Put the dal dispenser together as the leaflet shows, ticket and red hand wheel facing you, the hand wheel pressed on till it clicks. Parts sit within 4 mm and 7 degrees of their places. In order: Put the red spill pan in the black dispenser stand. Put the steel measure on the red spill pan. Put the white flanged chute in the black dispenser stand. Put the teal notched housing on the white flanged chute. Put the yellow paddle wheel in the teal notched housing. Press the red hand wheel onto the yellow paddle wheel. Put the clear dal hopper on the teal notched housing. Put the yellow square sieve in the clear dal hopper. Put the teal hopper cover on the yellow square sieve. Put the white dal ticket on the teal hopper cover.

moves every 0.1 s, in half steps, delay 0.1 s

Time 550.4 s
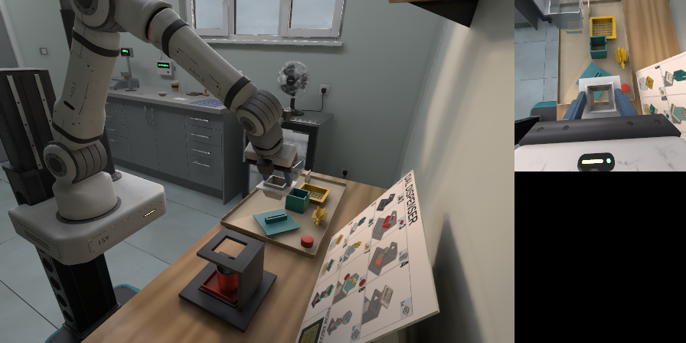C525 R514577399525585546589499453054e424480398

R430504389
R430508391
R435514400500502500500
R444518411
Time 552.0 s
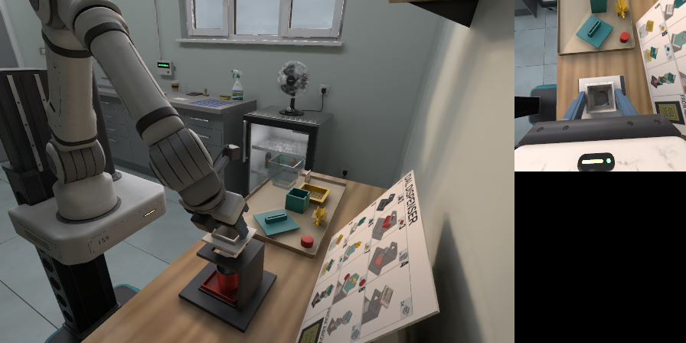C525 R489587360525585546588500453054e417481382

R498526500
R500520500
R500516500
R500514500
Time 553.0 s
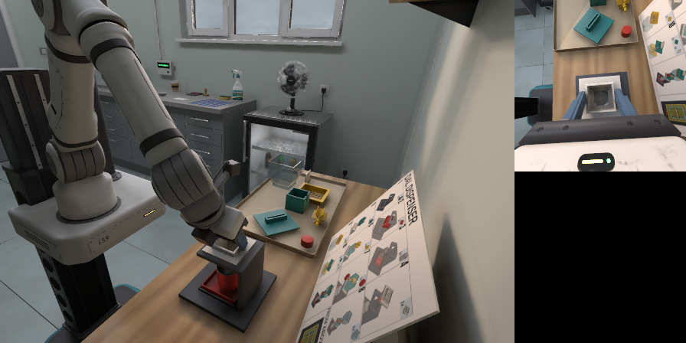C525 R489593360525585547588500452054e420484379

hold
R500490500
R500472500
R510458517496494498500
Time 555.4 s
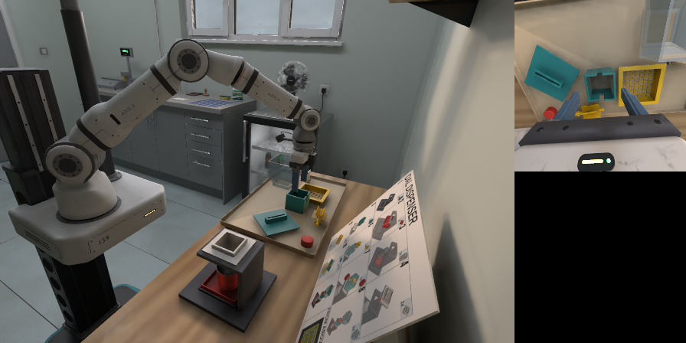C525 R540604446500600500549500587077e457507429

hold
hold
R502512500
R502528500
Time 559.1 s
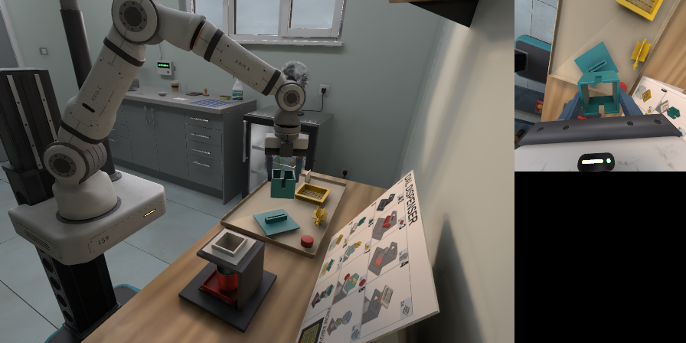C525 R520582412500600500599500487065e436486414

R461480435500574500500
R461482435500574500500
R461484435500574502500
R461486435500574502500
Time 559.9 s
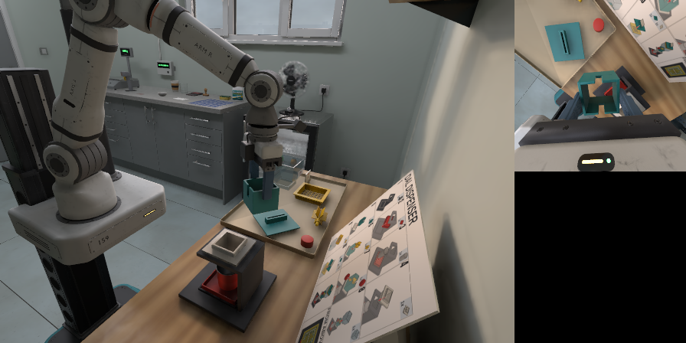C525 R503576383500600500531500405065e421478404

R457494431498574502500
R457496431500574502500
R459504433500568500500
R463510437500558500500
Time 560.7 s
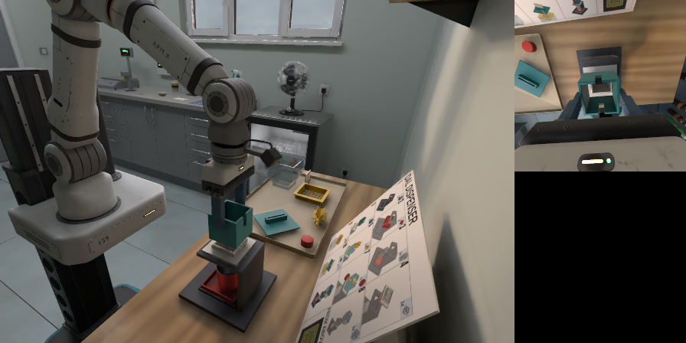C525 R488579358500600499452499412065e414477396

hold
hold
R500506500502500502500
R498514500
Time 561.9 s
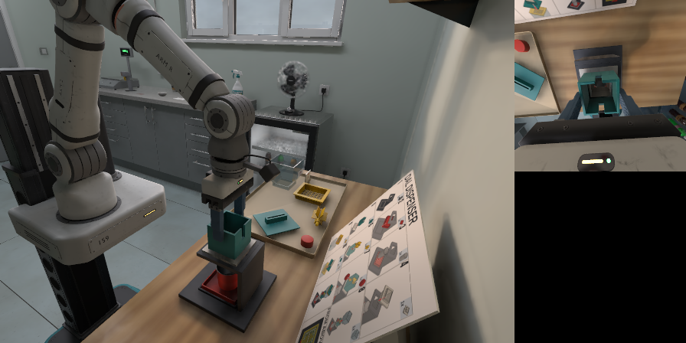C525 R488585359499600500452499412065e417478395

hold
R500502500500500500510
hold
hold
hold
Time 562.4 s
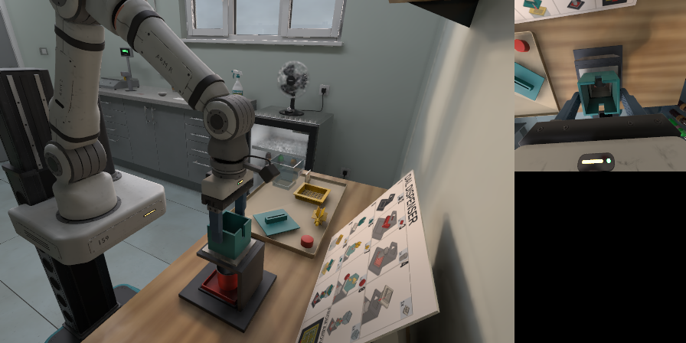C525 R488585358499600500452499412075e417478395

R500488500
R500468500
R509452509500496500500
R523446525500490500500
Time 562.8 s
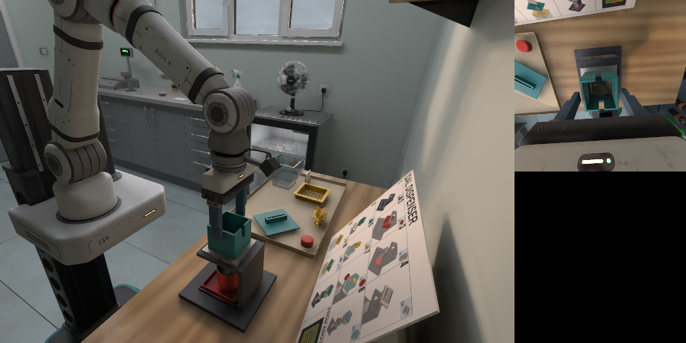C525 R488579359499600500453499412075e415477396

R547456548500476500493
R572476573502454500500
R589498588502438500489
R594510593500430500500
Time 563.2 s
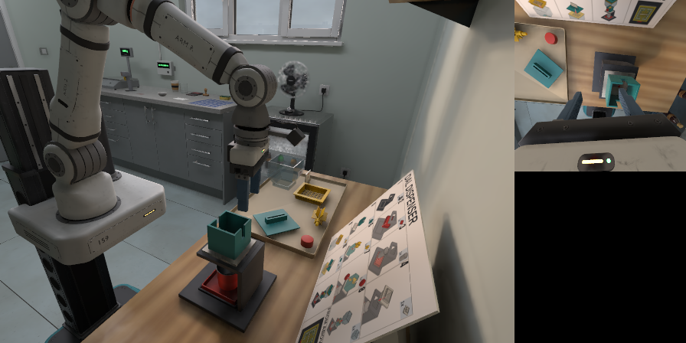C525 R500573371499600500476500403064e419478399

R592516595500428498494
R592520595502428498500
R592528593502428498494
R592534591500428498500
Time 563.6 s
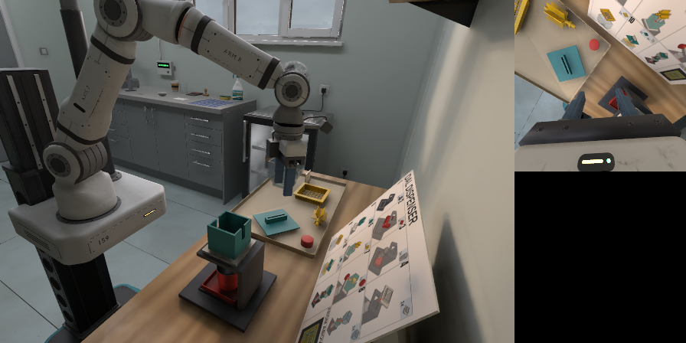C525 R521577391499600500530500405053e433484404

R590540591500430498494
R589546588500432498500
R585554586500436498495
R581564582502440498500
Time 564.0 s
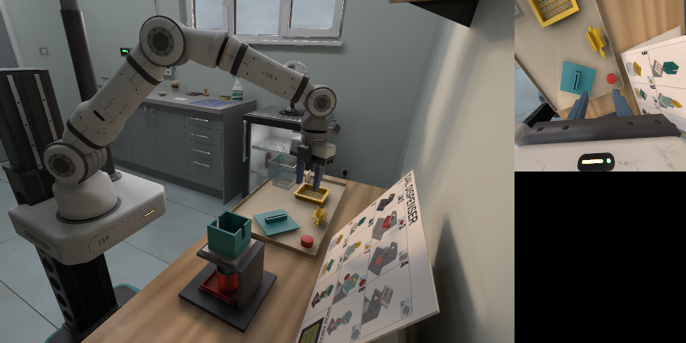C525 R540586411499600499574500432041e450497411

R572574573502450498500
R558584557500464498500
R540578539500478498500
R522562519
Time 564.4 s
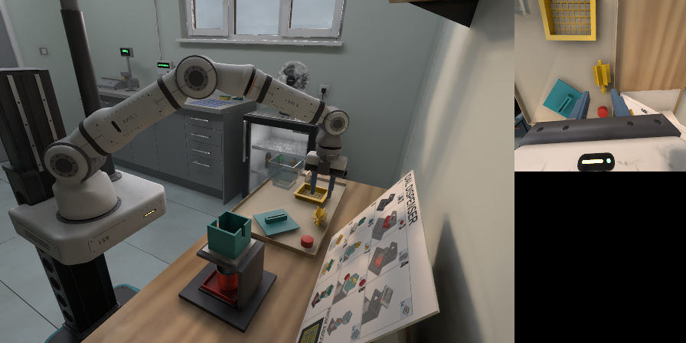C525 R554602425499600499592501460040e464515419

R509538505
R502516500
hold
hold
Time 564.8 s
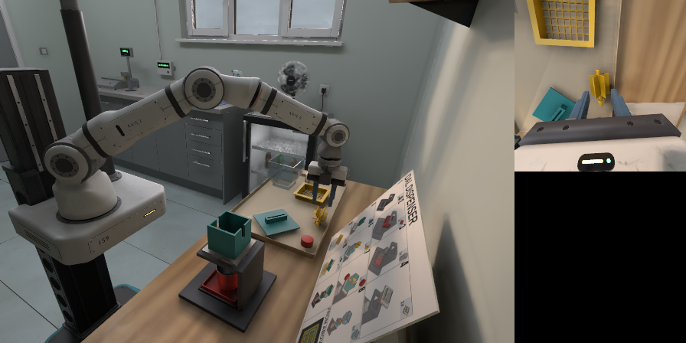C525 R556609427500600500592500462040e468521420

hold
R498518500
R498536500498500500500
R500544500
R500536500
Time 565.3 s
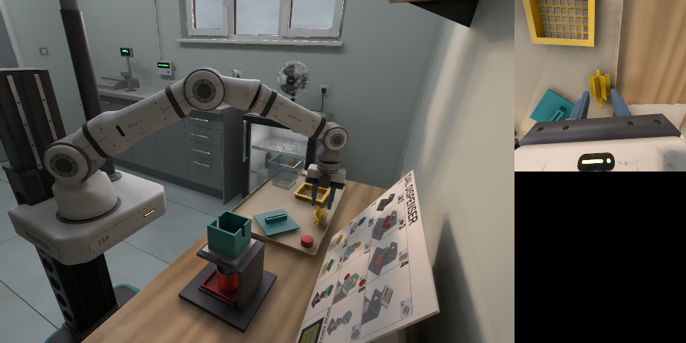C525 R556613426500600499592500462040e469523420

R498520500
hold
R500500500
R500500500500498500460
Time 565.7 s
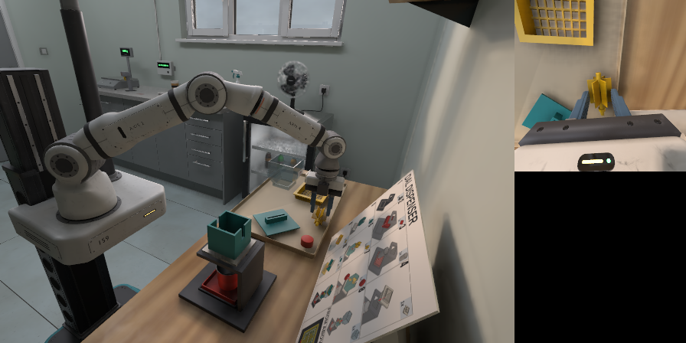C525 R556618427500600499592500462040e470525421

R500500500
R500498500500500500500
hold
hold
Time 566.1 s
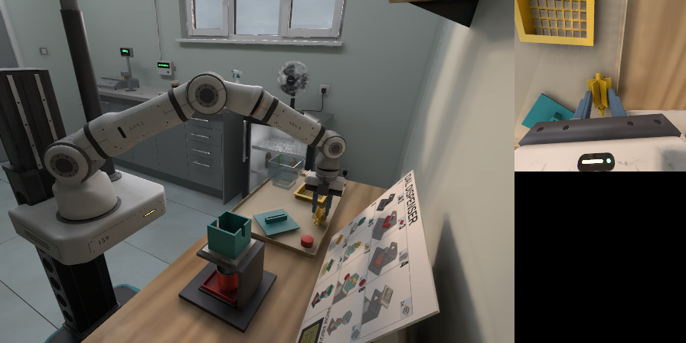C525 R556618427500600499593500462026e470525421

hold
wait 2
R500496500
R500486500e500488500
R500472500e500472500
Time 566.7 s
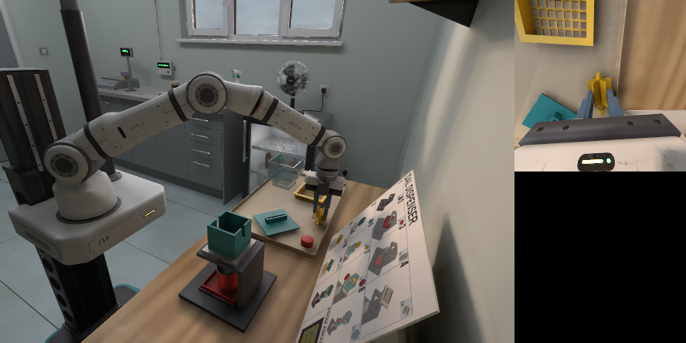C525 R556618427500600499593500462024e470525421

R498460500e500460500
R498450500e498456500
R500452500e498458500
R500456500e500460500
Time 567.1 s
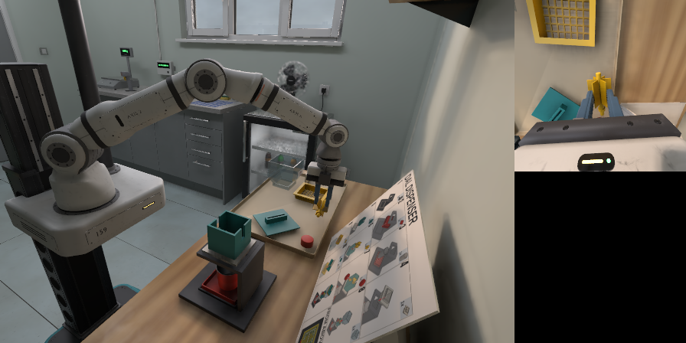C525 R556608426500600499593500462024e469517421

R500460500e500460500
R500458500e500460500
R500462500e500462500
R500462500e500462500
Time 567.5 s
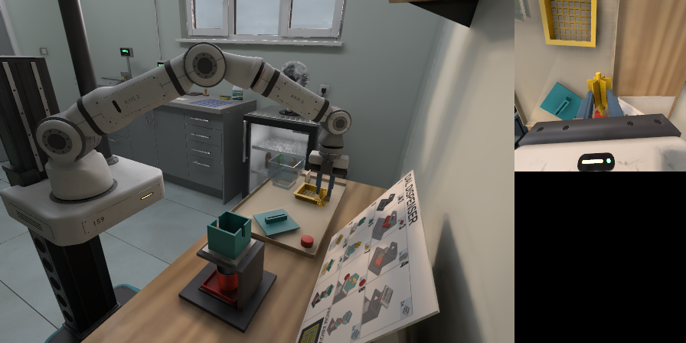C525 R556599426500600499593500462024e469508421

R500464500e500462500
R500458500e500460500
R500458500e500460500
R500460500e500460500
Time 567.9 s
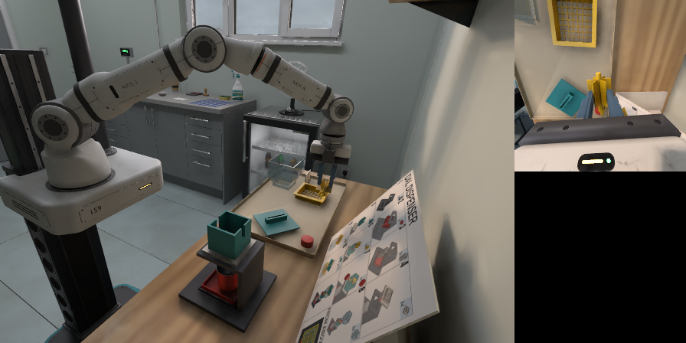C525 R556591426500600499593500462024e469500421

R498468500e502462500
R498480500e502472500
hold
hold
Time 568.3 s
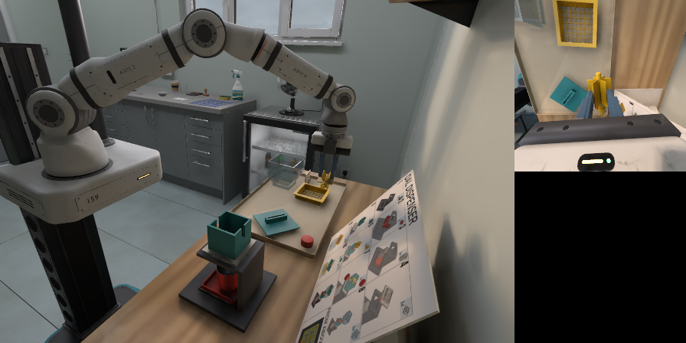C525 R556585426500600499593500462024e470492421

hold
hold
hold
R494480495
R487460489500504500500
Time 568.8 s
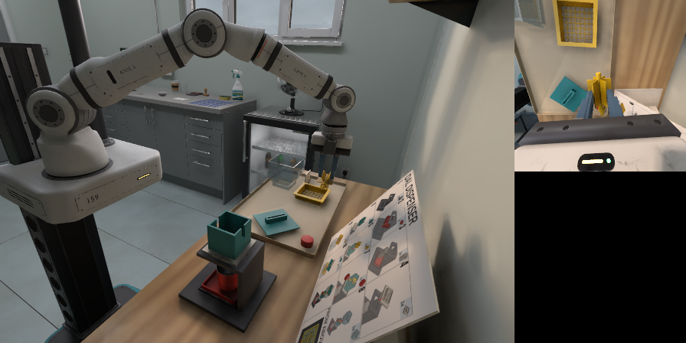C525 R556585426500600499593500462024e470492421

R467446468500518500500
R446444446500532500500
R428446427500546500500
R417454416500558502500
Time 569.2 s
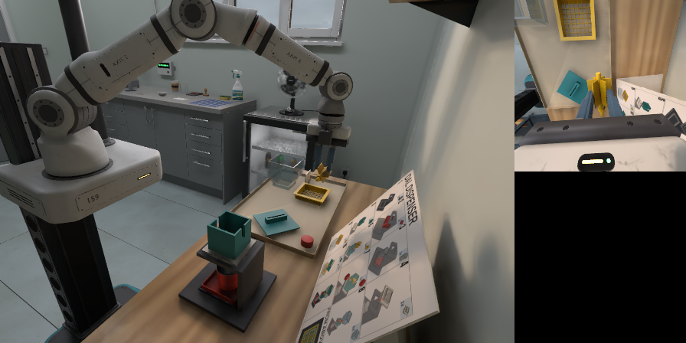C525 R549575420500600499587499451024e463480417

R413464412502566502500
R412472410500570502500
R408478407500572502500
R408482407500572502500
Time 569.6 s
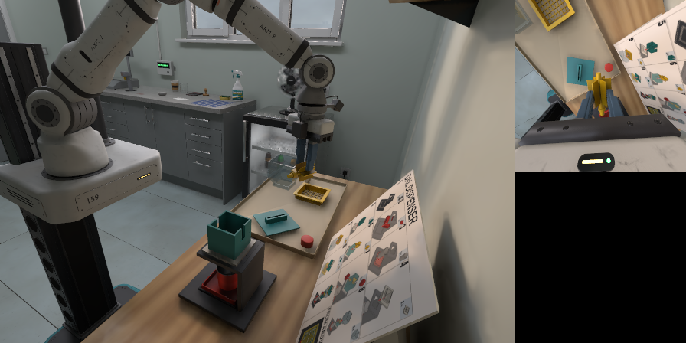C525 R531567401500600500554500416024e449464408

R410486407500572500500
R410490407500572502500
R408496407500572502500
R410502407500568502500
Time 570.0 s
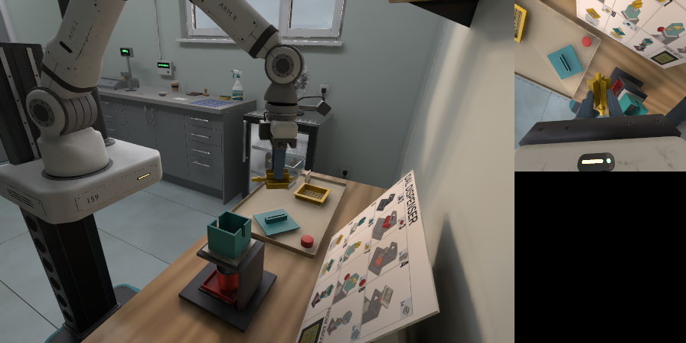C525 R510564381499600500503500400024e435454400

R417508414500560502500
R428514425498550502500
R447522448498532502500
R469524470500514500500
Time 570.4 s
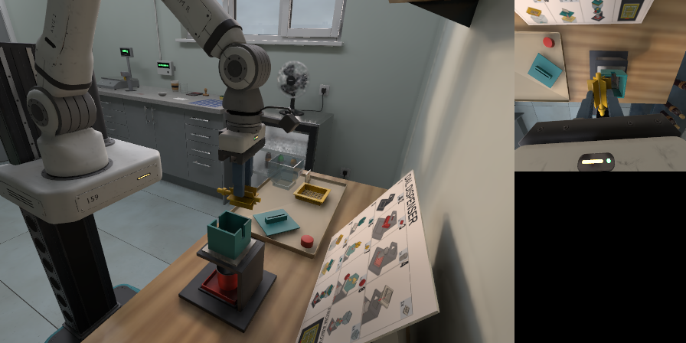C525 R492566363499600501458500409024e426450393

R487518487500504500500
R496506496
hold
hold
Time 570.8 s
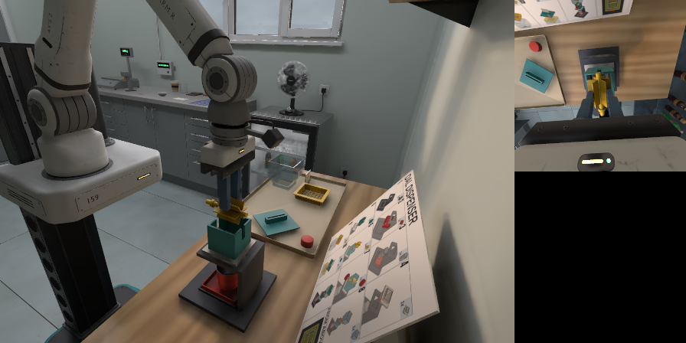C525 R488570358499600501452500412024e426450390

hold
R498510500
R496520500498500502500
R498524500
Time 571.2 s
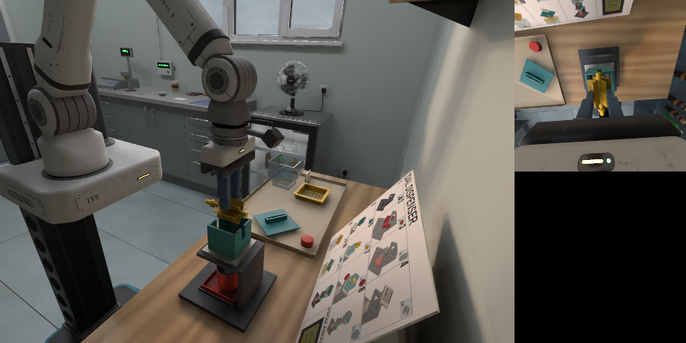C525 R488570359499600500453500412024e426450390

R500524502
R498524500
R498524500
R498524500
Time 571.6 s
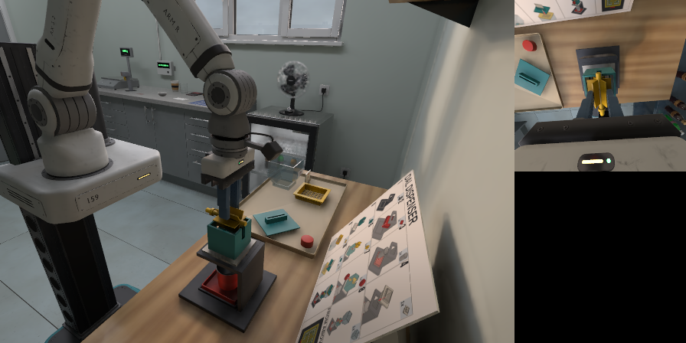C525 R488576359498600499453499412024e429452389

R500526500
R500526500
R500522500
R500514500
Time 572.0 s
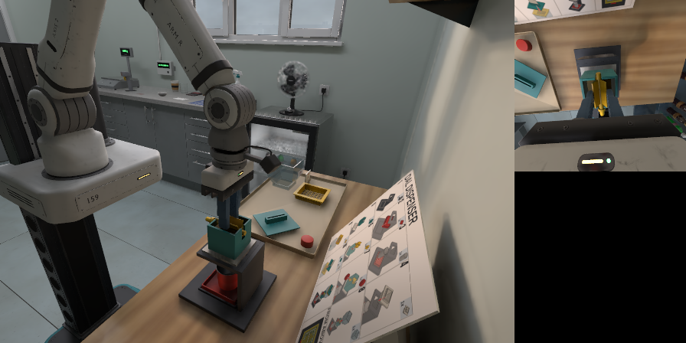C525 R488581359498600500453499412024e432455388

hold
hold
hold
R500500500500500500510
R500500500500500500506
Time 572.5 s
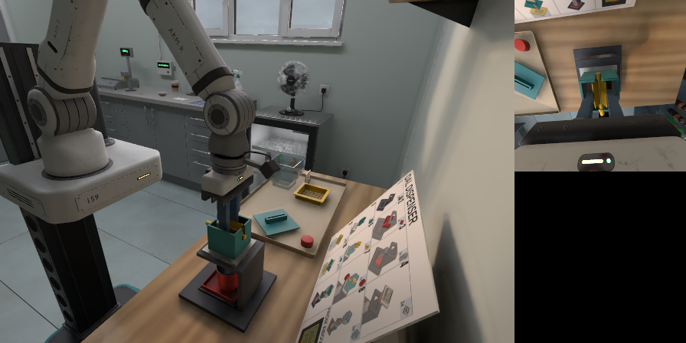C525 R488583359498600499453499412024e433455387

hold
hold
R500496500
R500480500
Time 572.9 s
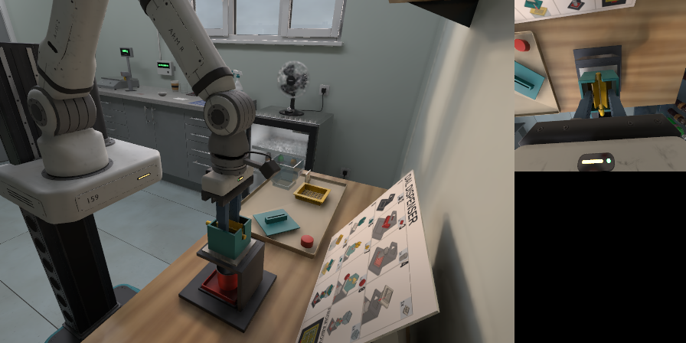C525 R488583359498600499453499412030e433455387

R502462502500498500500
R513454511498486496500
R528458521495472493503
R539474527489452491500
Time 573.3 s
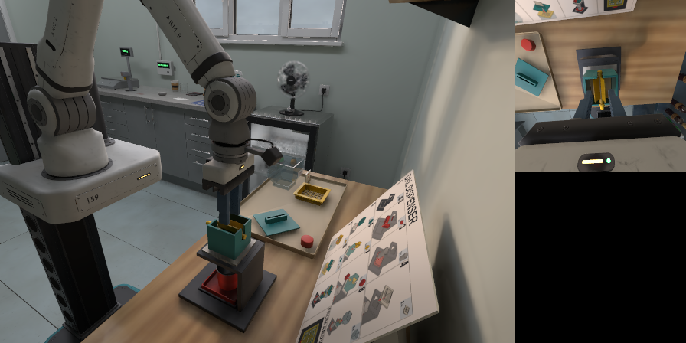C525 R490575360500600498459499409030e429452391

R545490531485436488505
R545500531483430490500
R543504529481430490500
R543508529477430491500
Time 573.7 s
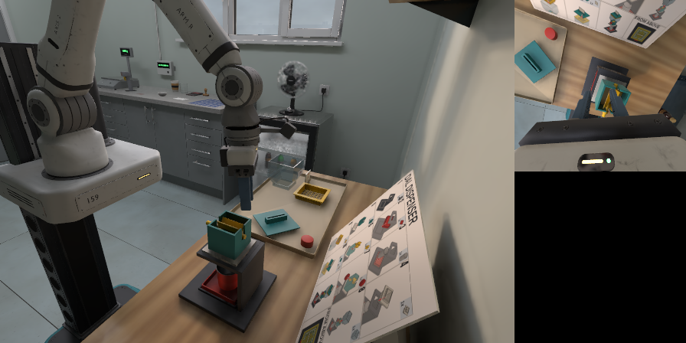C525 R498573366509599491498491400035e429451395

R541510529475430493504
R541510529472432495500
R541512529472432497500
R541514529470432499500
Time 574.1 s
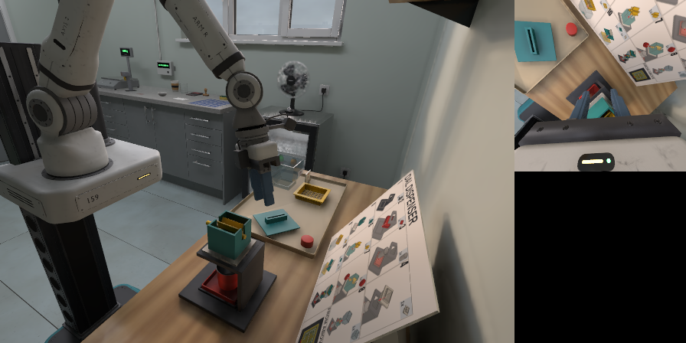C525 R507575372521596480547472416039e432452400

R541516529466434500503
R541516529464436500500
R541518529464436502500
R539522527461438506500
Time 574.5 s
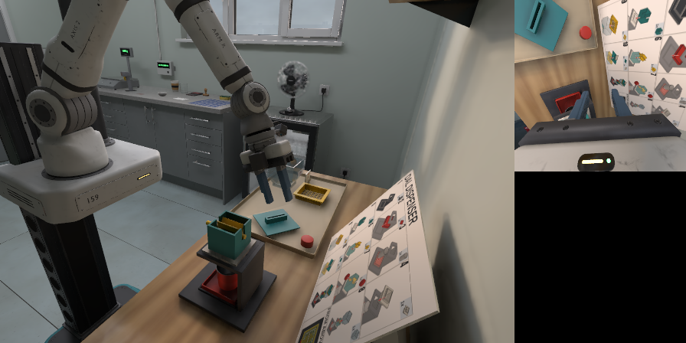C525 R516579378534590471580457459042e437455404

R541522527459440505504
R543524529457440507500
R543528529455442509500
R543532529453444511500
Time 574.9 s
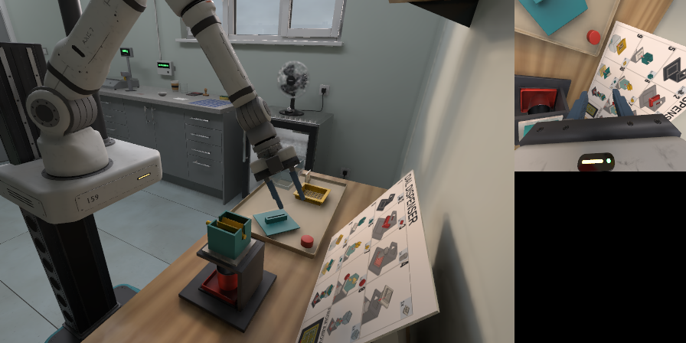C525 R525584384544582463590457512046e445460409

R543538531451444511504
R543548531448446512500
R545560531450450513500
R539576529458462511500
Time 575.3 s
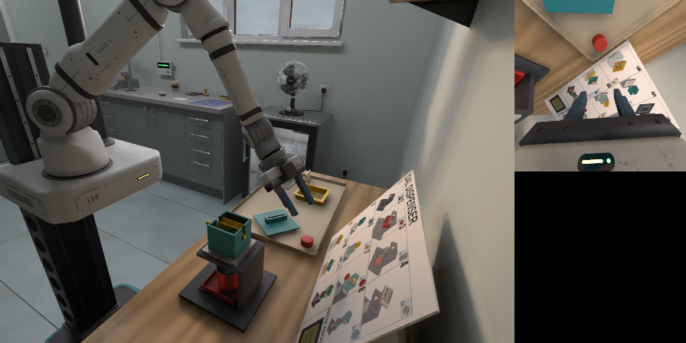C525 R535593391554571456577479561050e456471416

R530582523471476507500
R517570514486488502500
R507548507496496502500
R502524502
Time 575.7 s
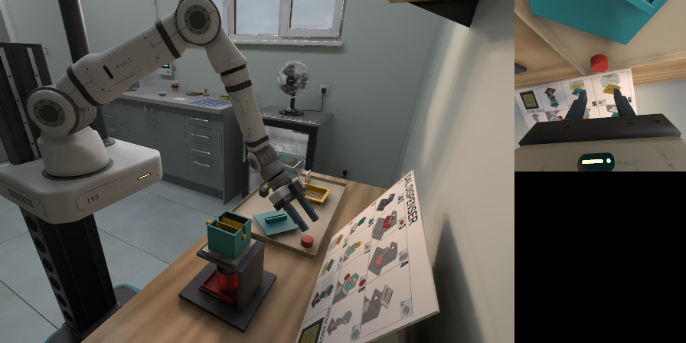C525 R541609396559565452563500578050e467487421

hold
hold
hold
hold
R500512500
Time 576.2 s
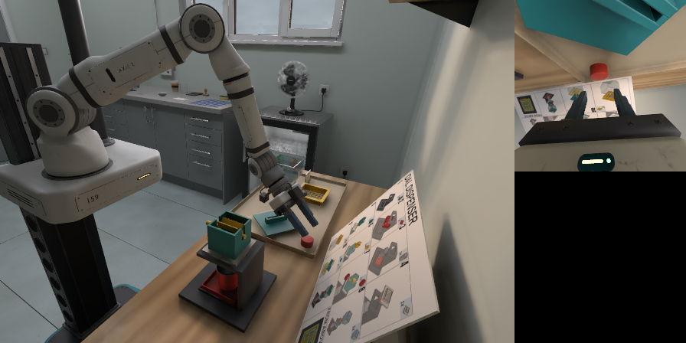C525 R542612396559565452563500578050e468489421

R500524500
R500534500
R502536500
R500534500
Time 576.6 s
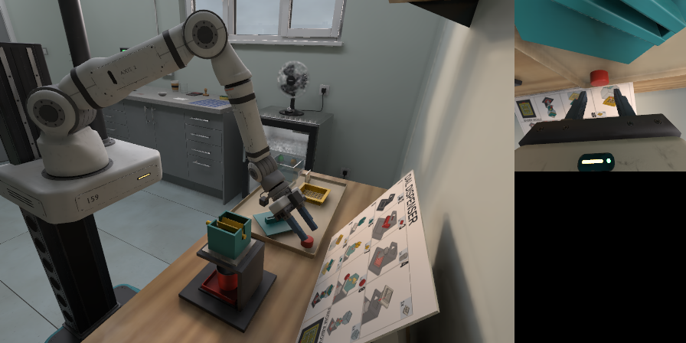C525 R542617396559565452563500578050e470493421

R500526500
R500514500
hold
hold
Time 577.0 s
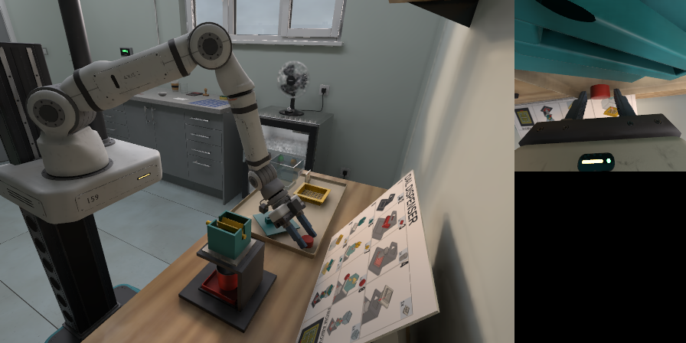C525 R542623396559565452563500578050e472498421

R498498500500500500460
R498498500500500500460
R500500500500500498460
R500500500500500500460
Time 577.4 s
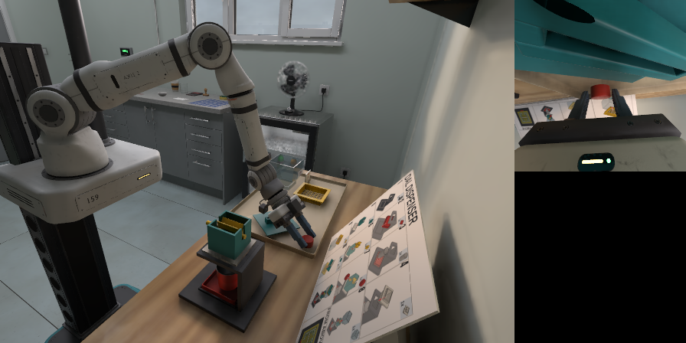C525 R542623396560564452563500578036e472498421

R500500500500500500464
hold
hold
hold
R500482500
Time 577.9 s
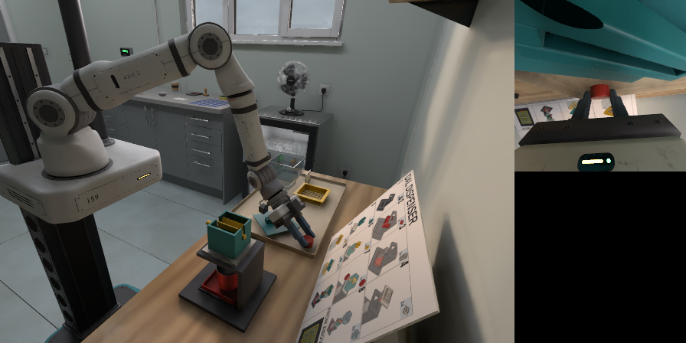C525 R542623396560564452563500578034e472498421

R496462500
R484440498500502498500
R464428496503510494500
R437422491508526485500
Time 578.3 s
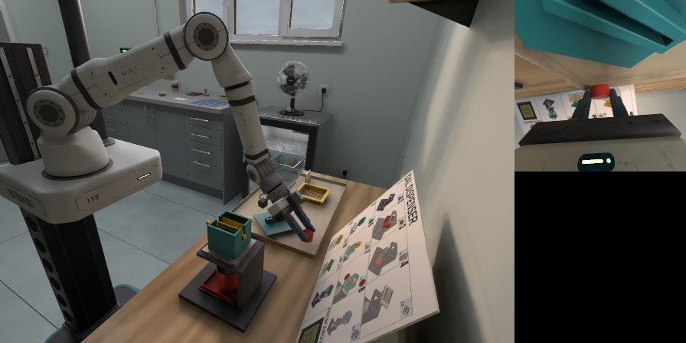C525 R540615396560564452563499577034e469491421

R409426488511542475500
R393438484514552465500
R389450482515556459500
R392460480515556455500
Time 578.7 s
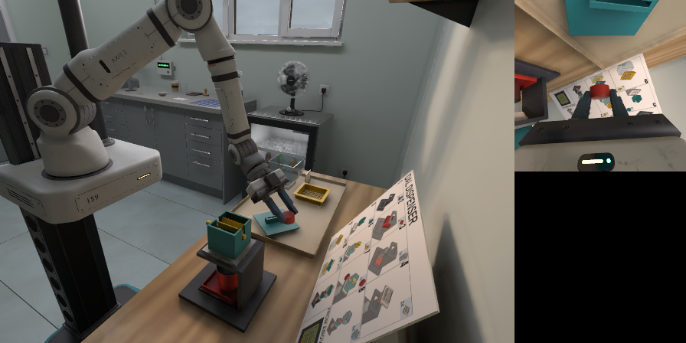C525 R522600393556558441580480557035e460477424

R394466478513556453500
R396472478512554449500
R398474478510552447500
R402478477508550445500
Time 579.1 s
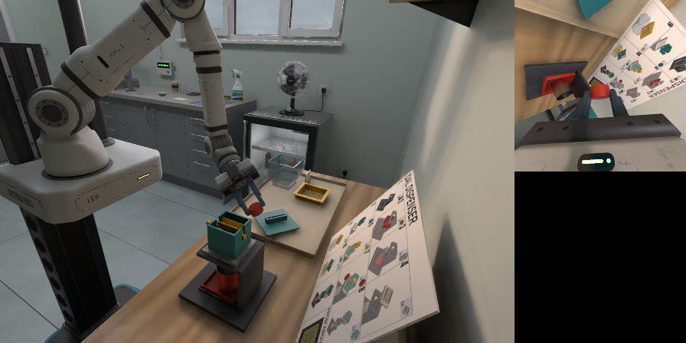C525 R499592389548547426582446519035e456473430

R404480475506548442500
R408482474505546440500
R413486472503542438500
R421488465499540436500
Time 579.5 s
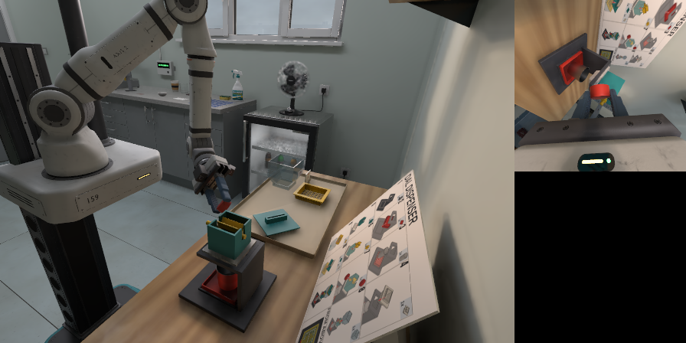C525 R479587384537533413554416491034e456474435

R434490458497536437500
R455496449496530443500
R478500443497524451500
R505502452499514472500
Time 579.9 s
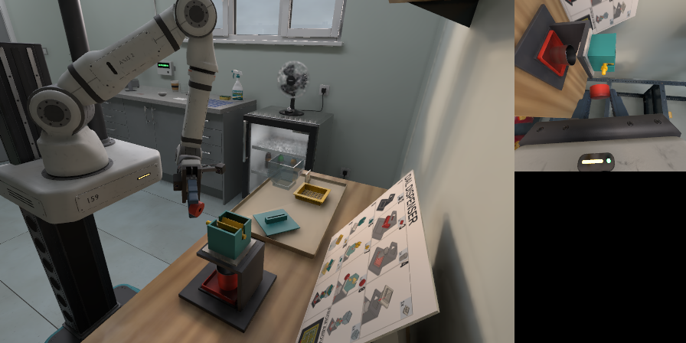C525 R465585375524517405507402484035e462482434

R524504468499504490500
R518502486
R506500497
R502500500
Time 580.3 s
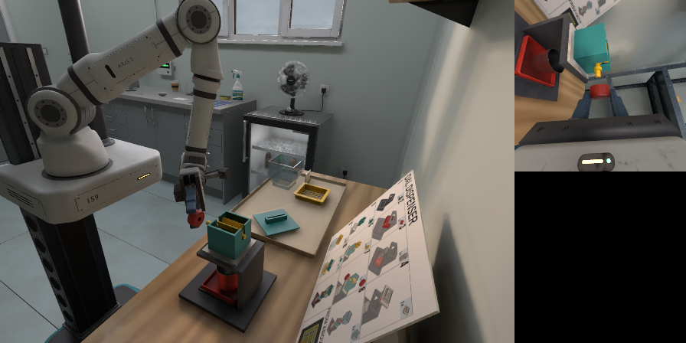C525 R467586368520514403493401485035e465485426

hold
hold
R507500495500500498500
R515500490498500498500
